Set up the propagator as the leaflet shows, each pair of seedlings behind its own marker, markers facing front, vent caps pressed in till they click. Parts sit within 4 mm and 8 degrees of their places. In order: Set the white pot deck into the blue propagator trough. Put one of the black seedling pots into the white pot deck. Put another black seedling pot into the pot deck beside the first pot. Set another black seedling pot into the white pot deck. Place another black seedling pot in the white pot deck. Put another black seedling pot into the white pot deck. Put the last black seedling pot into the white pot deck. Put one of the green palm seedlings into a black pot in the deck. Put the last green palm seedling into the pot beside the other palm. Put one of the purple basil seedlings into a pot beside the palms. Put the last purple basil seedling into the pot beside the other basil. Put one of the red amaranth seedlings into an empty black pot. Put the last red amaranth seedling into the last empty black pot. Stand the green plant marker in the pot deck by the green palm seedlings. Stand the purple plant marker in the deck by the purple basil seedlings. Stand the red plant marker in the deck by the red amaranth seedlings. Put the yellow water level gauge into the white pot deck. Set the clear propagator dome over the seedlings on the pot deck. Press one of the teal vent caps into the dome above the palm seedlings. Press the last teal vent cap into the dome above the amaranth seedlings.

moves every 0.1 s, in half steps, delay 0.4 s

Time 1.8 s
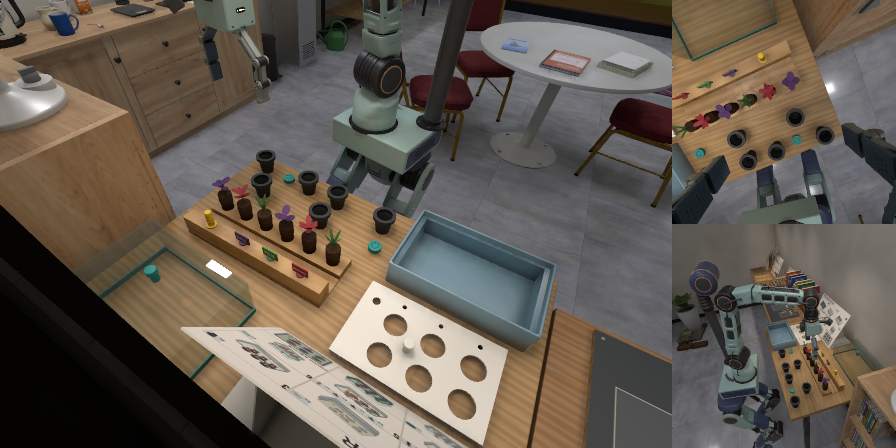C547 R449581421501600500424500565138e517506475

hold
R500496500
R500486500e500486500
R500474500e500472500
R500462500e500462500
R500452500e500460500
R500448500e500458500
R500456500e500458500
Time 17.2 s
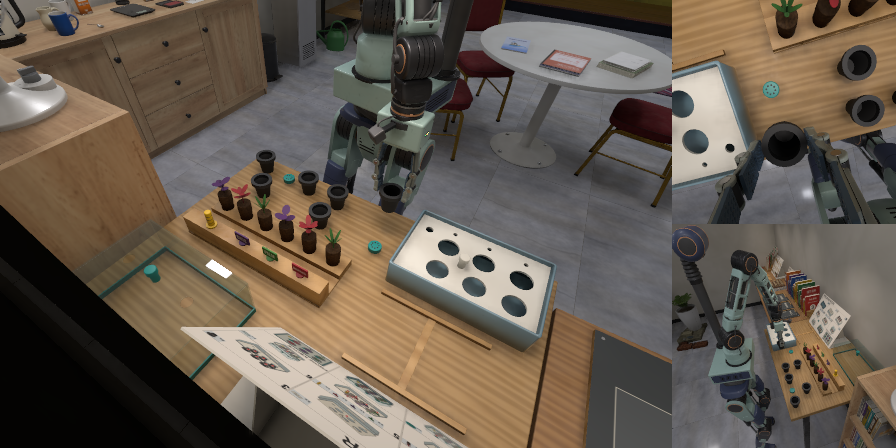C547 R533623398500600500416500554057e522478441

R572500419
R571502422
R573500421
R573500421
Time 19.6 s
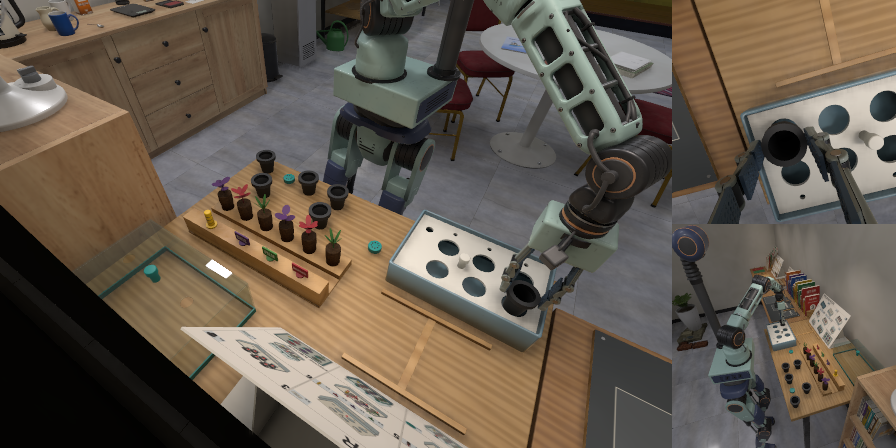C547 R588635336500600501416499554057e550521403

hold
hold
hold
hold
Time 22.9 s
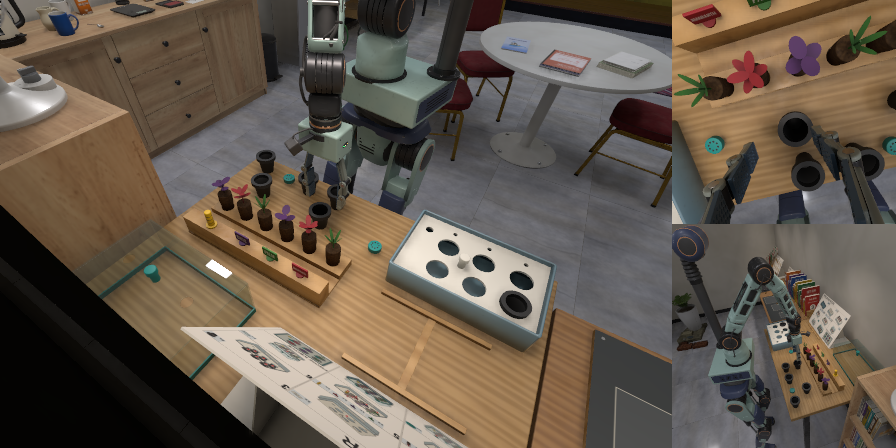C547 R492635402501600500415501553074e498485439

R500500500
hold
R500502500
R500510500
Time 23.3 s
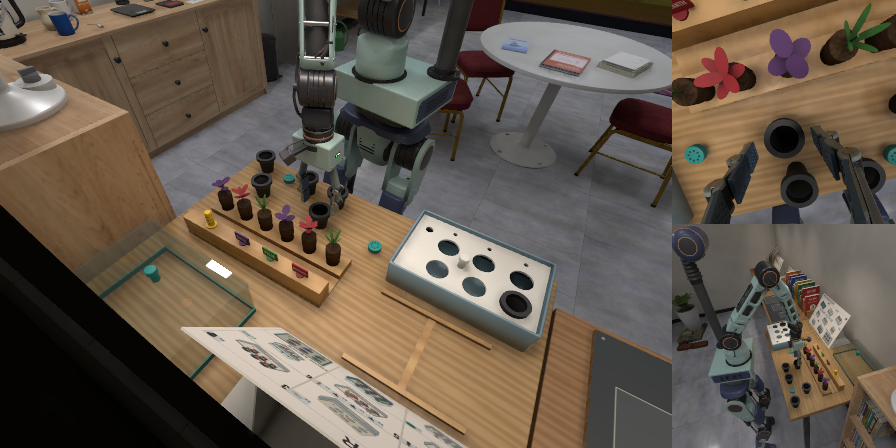C547 R490641403500600501415500553074e495489435

R500520500
R500522500
R500518500498502501500
R500512500
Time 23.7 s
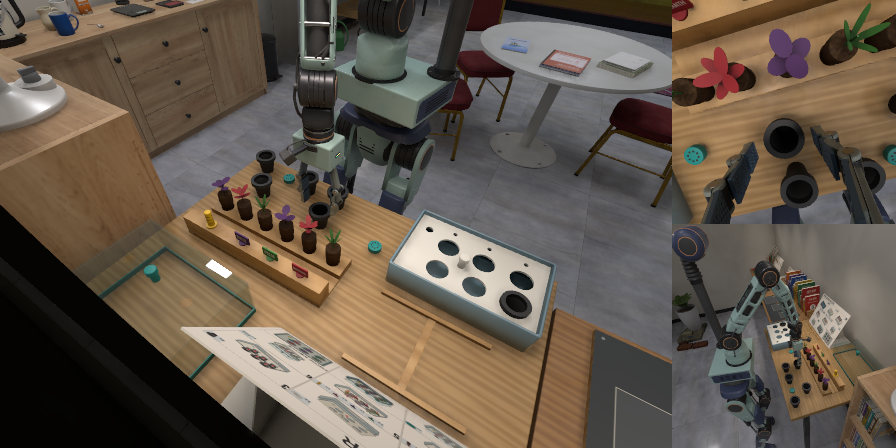C547 R490641403500600501415500553074e495489435

R502508499500500500500
hold
R500500500
R500498500500500500469
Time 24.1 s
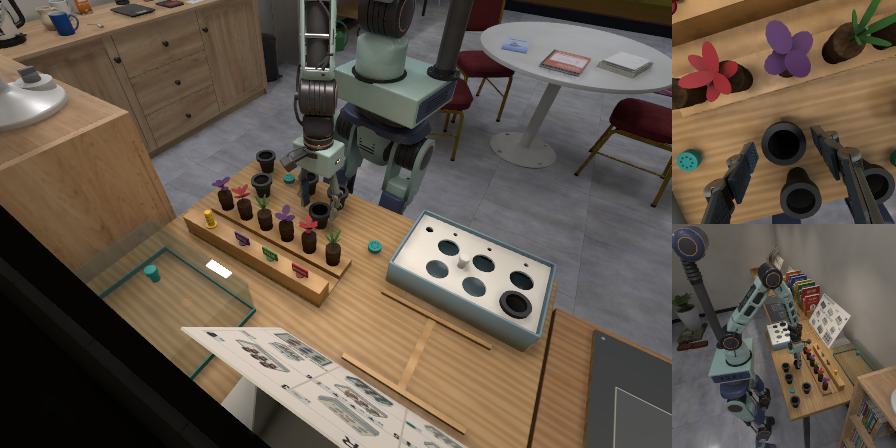C547 R490646403500600500416500554074e495492431

hold
R500500500
hold
hold
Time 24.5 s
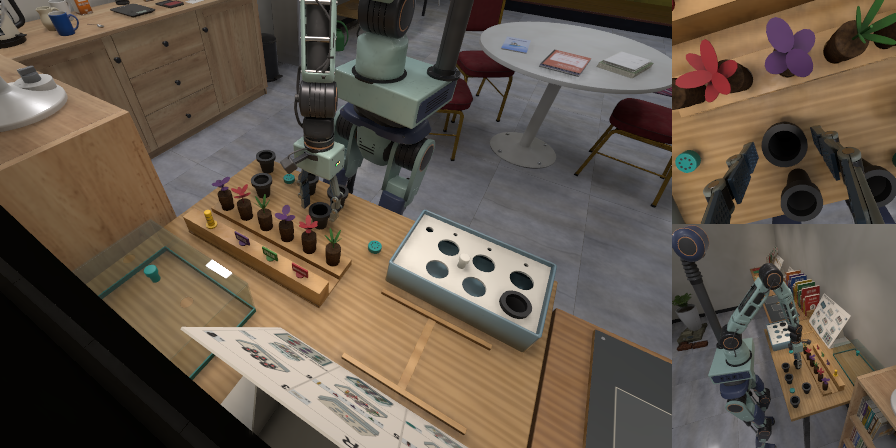C547 R490646403500600500416500554074e494493430

hold
hold
hold
R500476500
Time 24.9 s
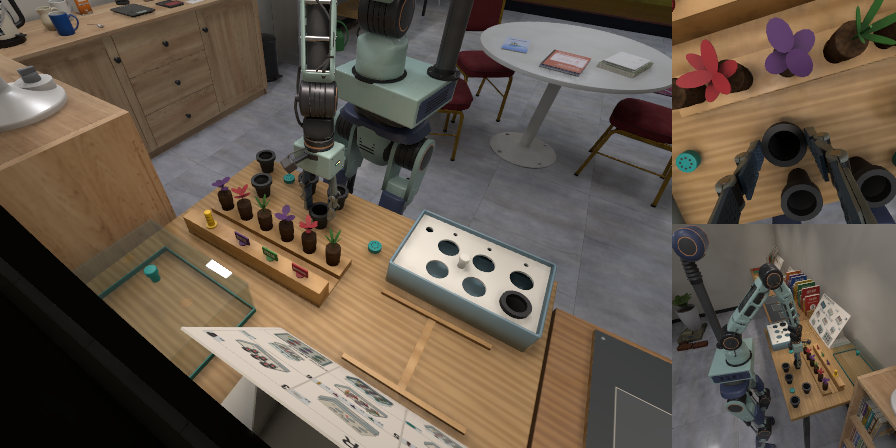C547 R490646403500600500416500554057e494493430

R500446500
R501420502
R503406501
R516408492
R536424482
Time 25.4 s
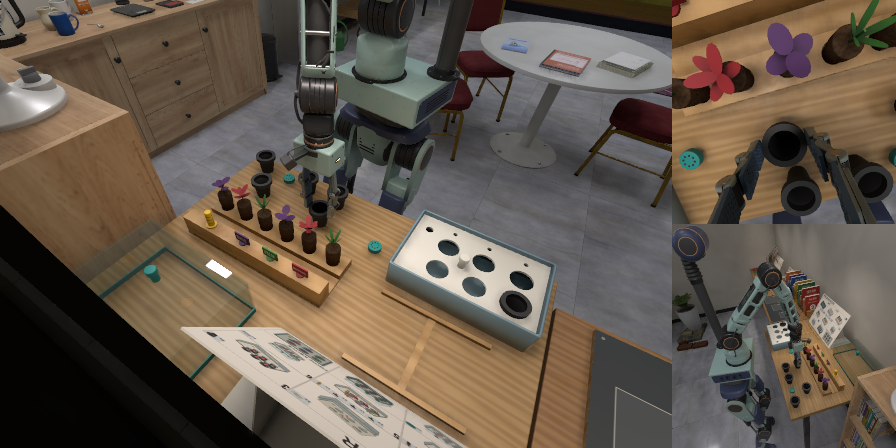C547 R490642403500600500416500554056e495491432

R565454468e532482517
R586482457
R596498453
R598500452
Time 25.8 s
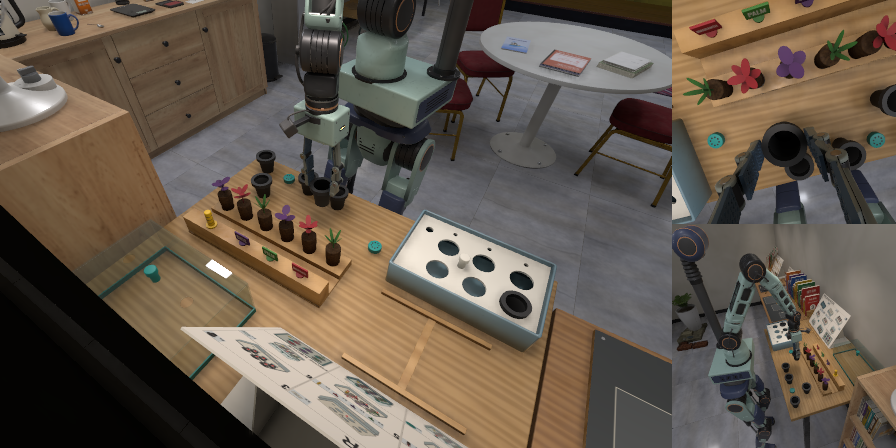C547 R492623402500600500416500554056e500480447

R599500454
R596500453
R596502453
R594502454
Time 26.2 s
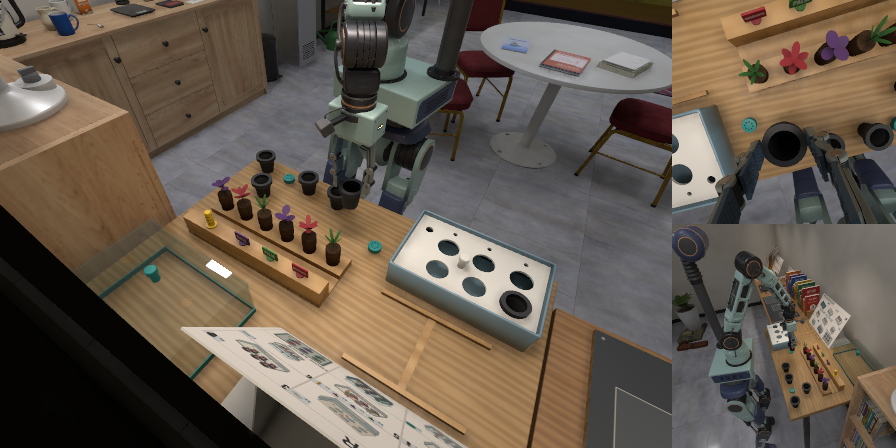C547 R511619393499600501416499554056e508478446

R593500455
R596498453
R596500453
R596500453
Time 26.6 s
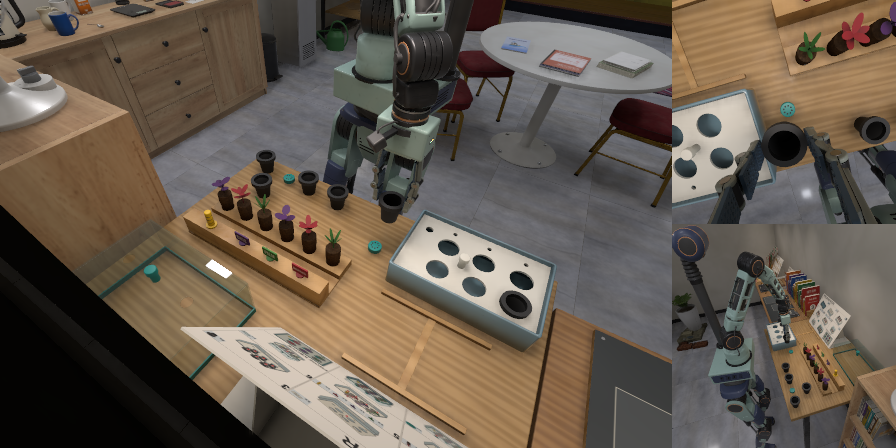C547 R532619383499600501416499554056e516481437

R596500453
R594500454
R596500453
R596500453e540540463
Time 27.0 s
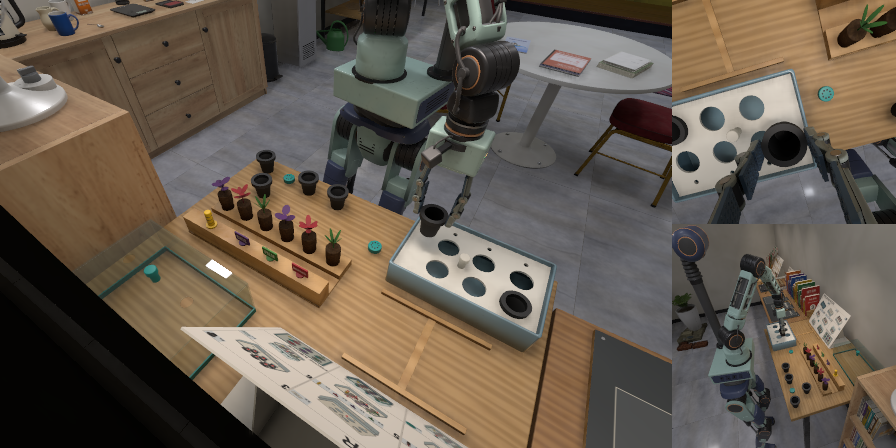C547 R553619373499600501416499554056e525486429

R596500453
R593502455
R586508460
R573516466
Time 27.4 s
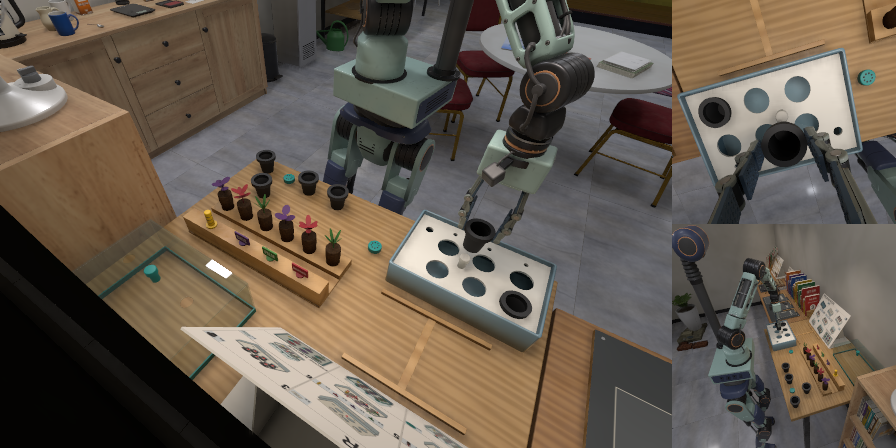C547 R574619363499600501416499554056e535493420

R544524477
R520528490
R505518497
hold
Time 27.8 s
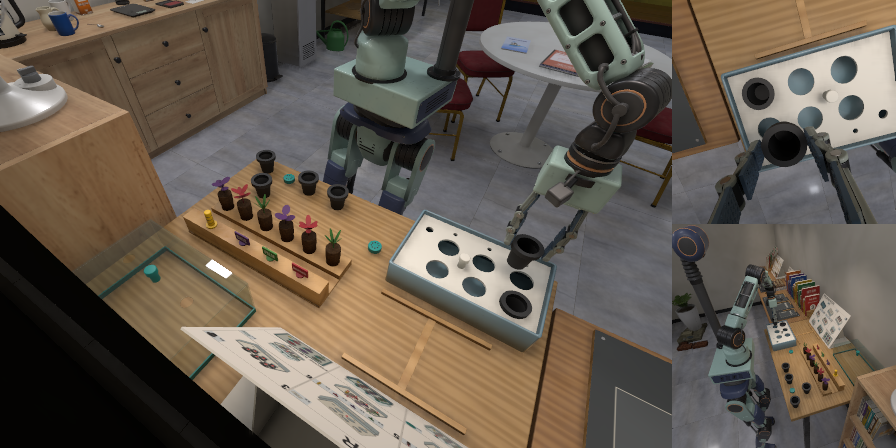C547 R594620354499600501416499554056e546504413

hold
hold
hold
R500522500
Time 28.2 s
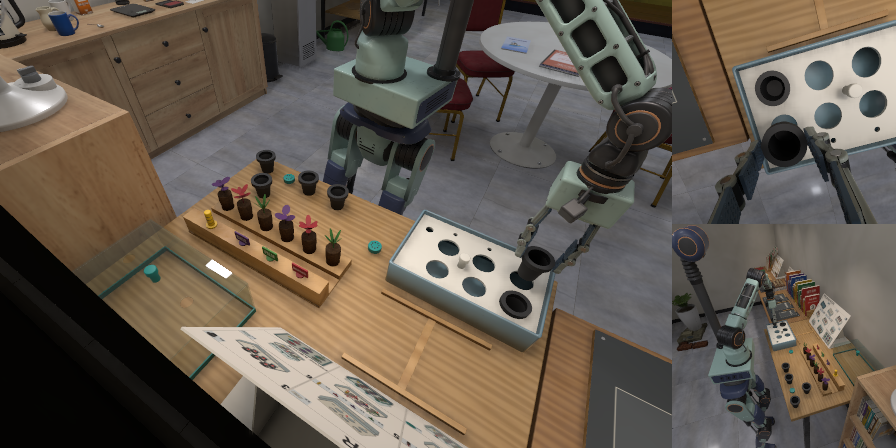C547 R598625351500600500416499554056e550510410

R500544500
R500560500
R500560500
R500550500
R500536500
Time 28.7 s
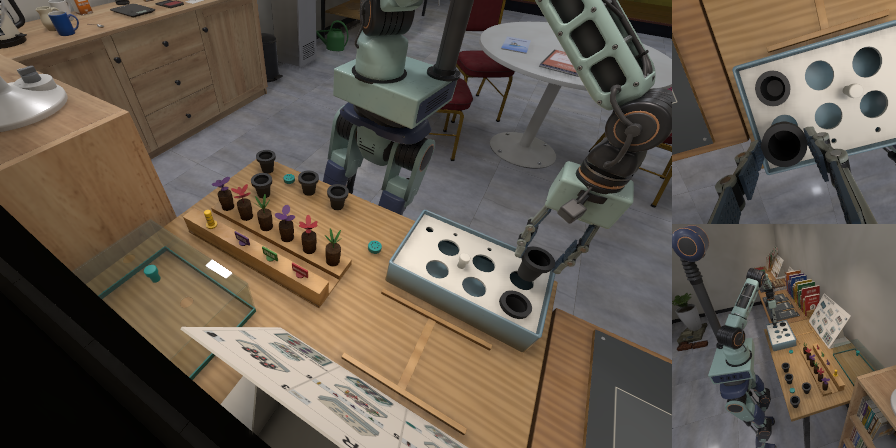C547 R598626351500600500416500554056e550511409

R500520500
R498510501500500500510
hold
hold
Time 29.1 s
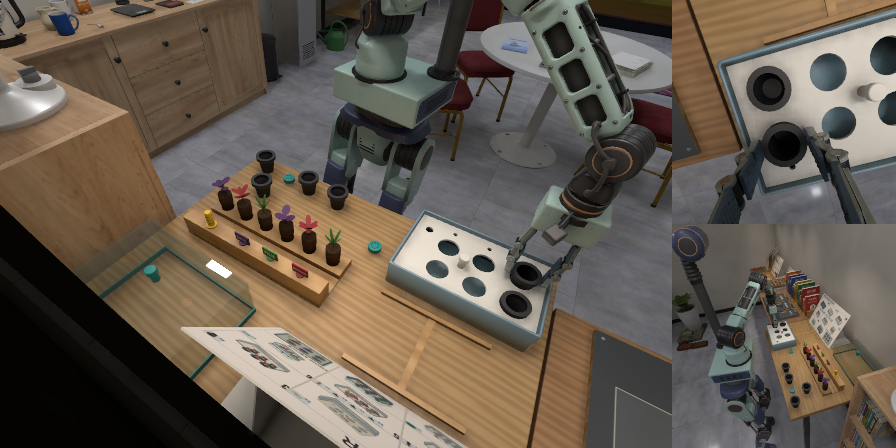C547 R598639351499600501416499554056e553517406

hold
hold
hold
R495476503
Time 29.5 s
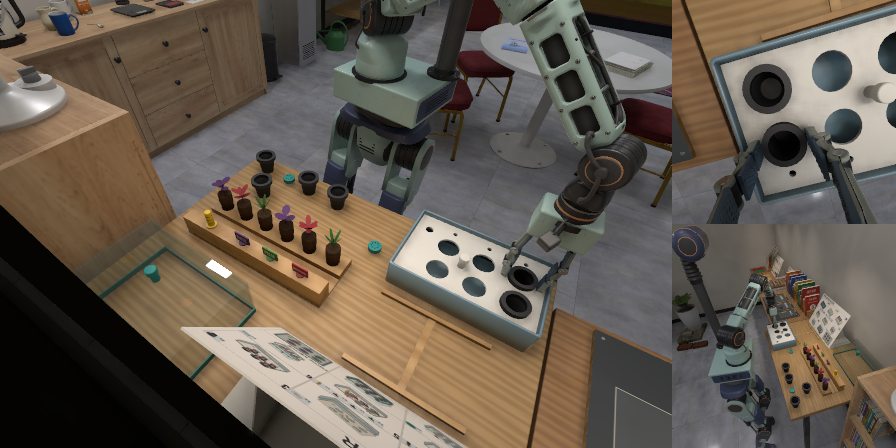C547 R598642351500600501416499554063e553519405

R485454510500500500507
R461454527502500499500
R435474546503500498500
R421492558e440446521
R417502563503500498500e442456520
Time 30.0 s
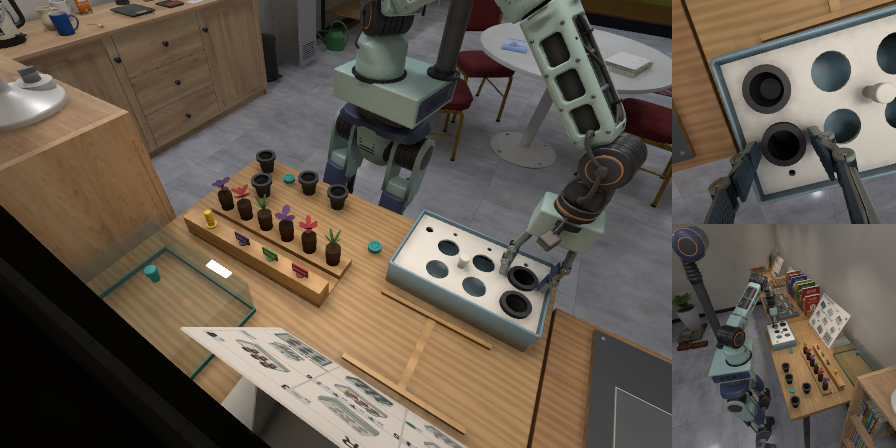C547 R597640352500600501416499554067e553517406

R414506562506500498500
R414504562
R412506563504500500500
R412506563503498498500
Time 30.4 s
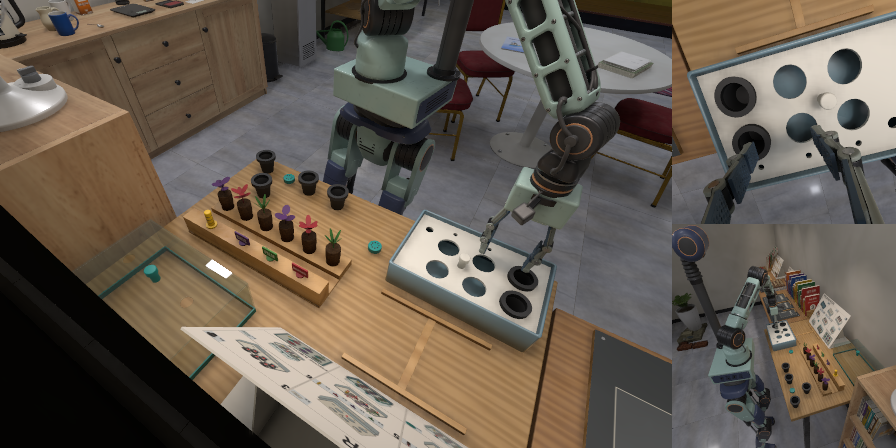C547 R585634360501600501416500554074e543505411

R414506562505500497500
R412506563
R414506562504500500500
R414506562504500500500
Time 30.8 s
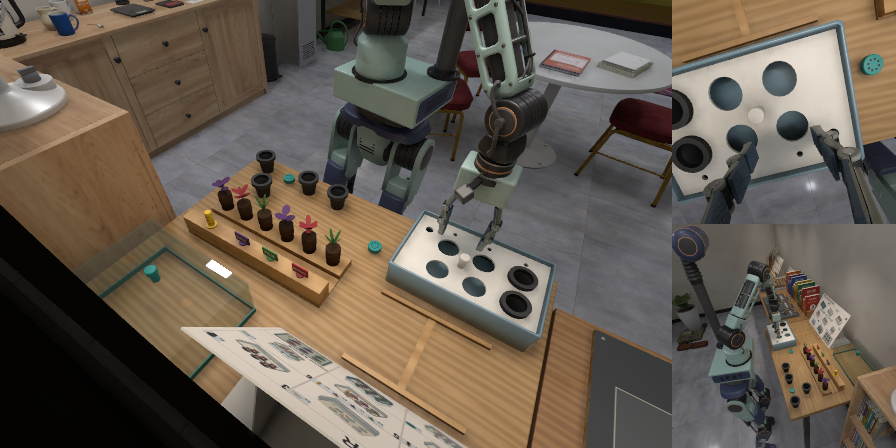C547 R566635374502600503416500554074e532496417

R412506563504500500500
R413504560504500500500
R412506563504500500500e440490529
R412506563504500500500e439494531
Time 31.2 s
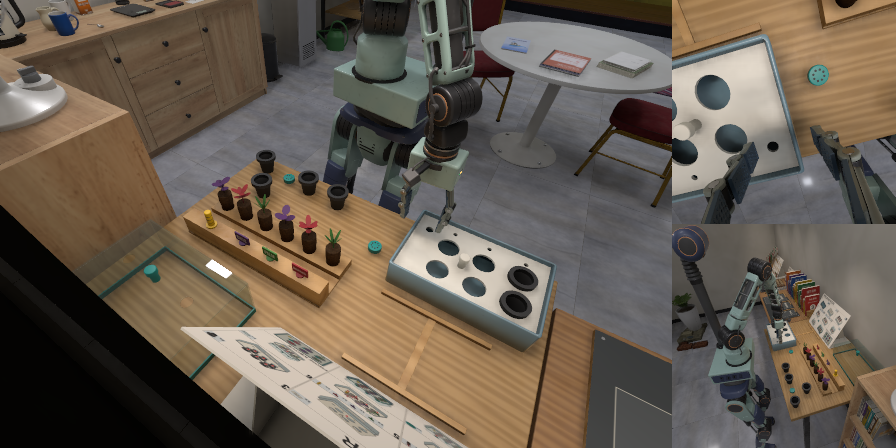C547 R547636388504600506415501553074e521491423

R414506562504500500500e445494533
R414506562504500500500e449496535
R419506559503500498500e452498533
R426506552503500498500e457500530
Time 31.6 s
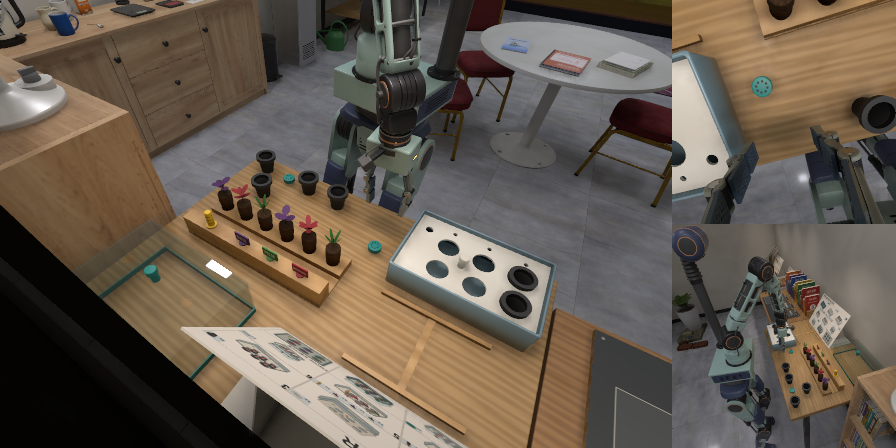C547 R528637401506600508415500553074e509488429

R445510537e467504516
R466514524e481508503
R484510512e493506497
hold
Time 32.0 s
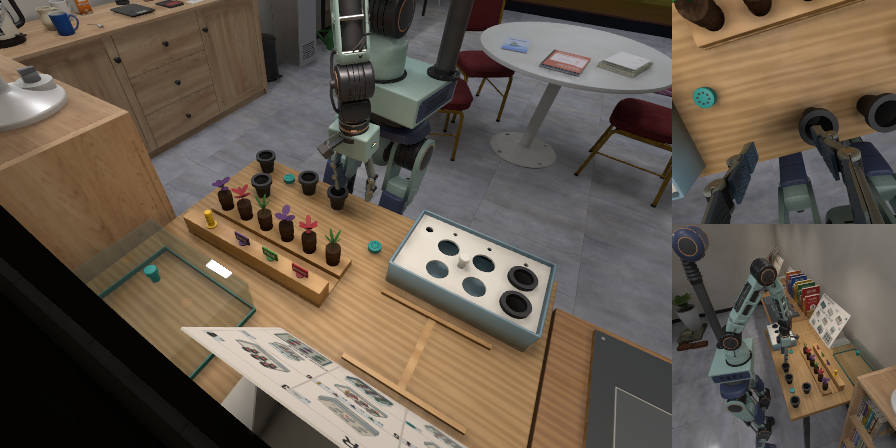C547 R509639415508599510415501553074e497487437

R500498500501500502500
hold
R500502500
R500512500
